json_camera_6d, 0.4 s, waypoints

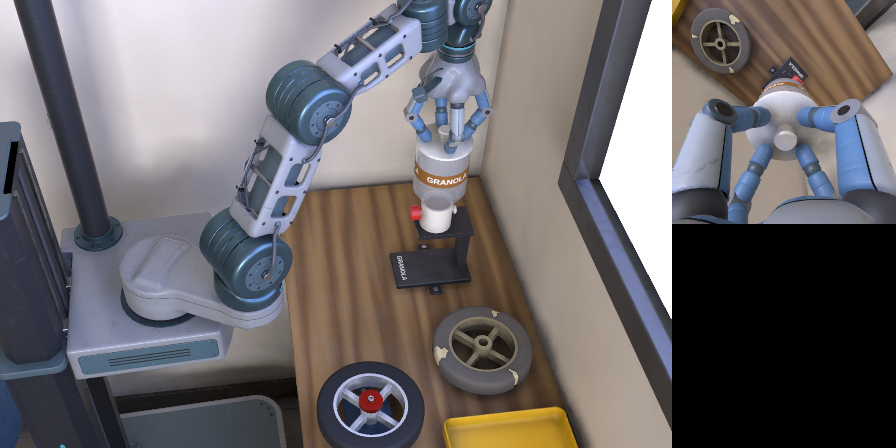R 189 -158 1454, 0 70 71, -12 -71 70, 48, tips 0 -34 157, 33 0 157, 0 34 157, -33 0 157. Base. Camera 2074, 0 -71 -71
{"arm": {"position": [0.189, -0.158, 1.454], "rotation": [-0.993, 0.083, -0.080, -0.116, -0.705, 0.699], "gripper": 0.048, "thumb": [0.000, -0.034, 0.157], "index": [0.033, 0.000, 0.157], "middle": [0.000, 0.034, 0.157], "ring": [-0.033, 0.000, 0.157]}, "base": [0.000, 0.000, 0.000]}

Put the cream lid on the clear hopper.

{"arm": {"position": [0.189, -0.177, 1.434], "rotation": [-0.993, 0.083, -0.080, -0.115, -0.705, 0.699], "gripper": 0.070, "thumb": [0.000, -0.044, 0.157], "index": [0.044, 0.000, 0.157], "middle": [0.000, 0.045, 0.157], "ring": [-0.044, 0.000, 0.157]}, "base": [0.000, 0.000, 0.000]}
